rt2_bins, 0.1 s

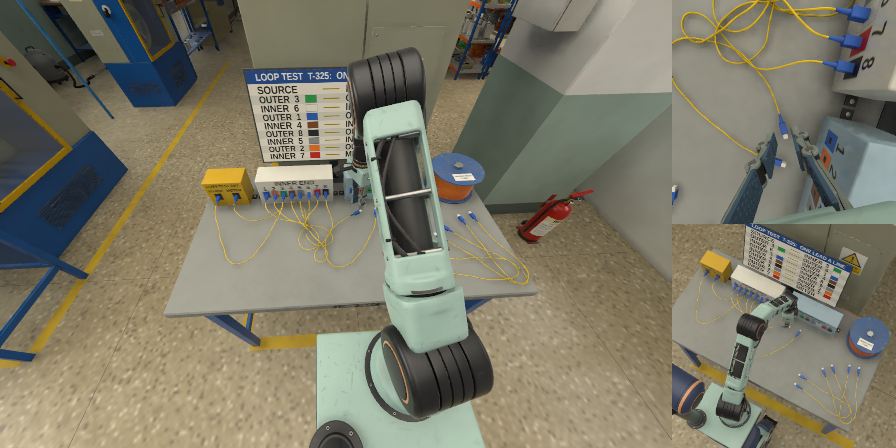R 586 15 70, 0 0 -100, 89 45 0, 27. Base. Camera -6 131 700, 61 -3 -79, -5 -100 0

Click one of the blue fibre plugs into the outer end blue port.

0 127 129 118 128 129 127 205 128 128 128
